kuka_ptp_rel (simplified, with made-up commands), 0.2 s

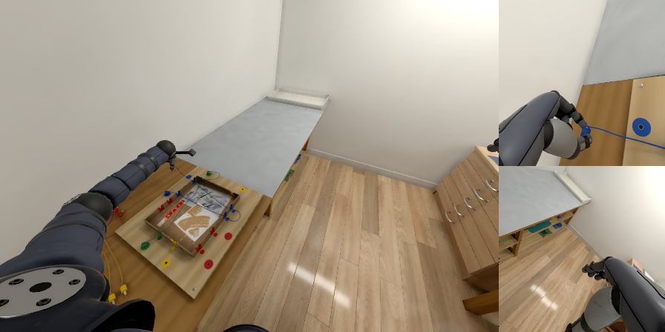R joints -1 128 26 112 113 -65 37, 460 -309 1279, 0 0 -100, 100 0 0, 96, tips 15 -12 123, 21 106 124, 4 106 125, -13 107 122, -28 104 102. L joints 45 55 -39 62 26 -61 38, 610 624 891, -7 26 -96, -82 -57 -10, 3, tips 14 -34 124, 16 -59 125, 7 -44 66, -9 -41 57, -21 -40 52. Torso joints 722. Base. Head 20 40. Camera 130 29 1443, 72 26 -64, 34 -94 0

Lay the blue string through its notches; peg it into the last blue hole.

R: PTP_REL {A1 -0.07, A2 0.03, A3 0.01, A4 -0.05, A5 0.00, A6 0.03, A7 -0.02}
L: PTP_REL {A1 -3.60, A2 2.89, A3 3.68, A4 2.38, A5 6.74, A6 5.03, A7 0.52}
L: GRIP(0.0)
L: SET_middle({middle_x 0.1, middle_y -0.1, middle_z -2.4})
L: SET_ring({ring_x -0.9, ring_y -0.7, ring_z -0.4})
L: SET_little({little_x -0.4, little_y -0.9, little_z -0.7})
